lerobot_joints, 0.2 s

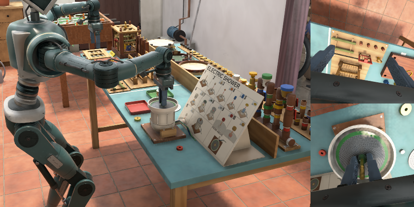R joints 85 65 -84 93 -92 92 -150, 475 -377 149, 0 0 -100, 3 100 0, 20. L joints 110 71 -92 122 -75 101 -128, 360 294 253, 0 0 -100, 0 100 0, 110. Torso joints 385. Base. Camera -124 -1718 791, 35 84 -41, 92 -39 0
{"right_j1.pos": 85.0, "right_j2.pos": 64.5, "right_j3.pos": -83.9, "right_j4.pos": 92.6, "right_j5.pos": -91.8, "right_j6.pos": 91.7, "right_j7.pos": -150.5, "right_grip.pos": 18, "left_j1.pos": 109.7, "left_j2.pos": 70.6, "left_j3.pos": -91.8, "left_j4.pos": 121.7, "left_j5.pos": -75.5, "left_j6.pos": 100.7, "left_j7.pos": -127.5, "left_grip.pos": 100, "t1.pos": 384.7, "forward.pos": 0.0, "left.pos": 0.0, "turn_left.pos": 0.0}

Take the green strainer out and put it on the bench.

{"right_j1.pos": 85.2, "right_j2.pos": 64.5, "right_j3.pos": -84.3, "right_j4.pos": 92.3, "right_j5.pos": -91.7, "right_j6.pos": 91.4, "right_j7.pos": -150.6, "right_grip.pos": 0, "left_j1.pos": 109.7, "left_j2.pos": 70.5, "left_j3.pos": -91.7, "left_j4.pos": 121.6, "left_j5.pos": -75.4, "left_j6.pos": 100.8, "left_j7.pos": -127.5, "left_grip.pos": 100, "t1.pos": 384.4, "forward.pos": -0.1, "left.pos": -0.1, "turn_left.pos": 0.0}
